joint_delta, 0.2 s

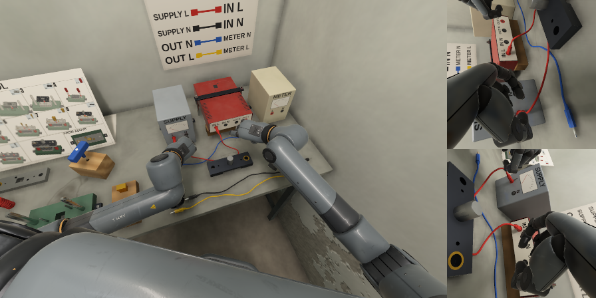R joints 20 25 -41 105 39 -41 -44, 577 32 88, 56 17 -81, 8 96 26, 10, tips 17 28 108, 26 66 109, 6 43 75, -13 41 66. L joints -9 51 -40 130 -23 -66 17, 455 252 85, 36 60 -71, -85 53 2, 11, tips 17 -27 108, 26 -65 109, 6 -44 75, -13 -41 67. Torso joints 740. Base. Head 12 55. Camera 121 15 634, 56 12 -82, 21 -98 0

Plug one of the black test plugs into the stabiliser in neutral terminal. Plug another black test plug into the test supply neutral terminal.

R436484530537370480580501t500499500i500500500m500500499r500500500 L476449495507443458559501t499500500i500500500m500500500r500500500 B500500500 E500500
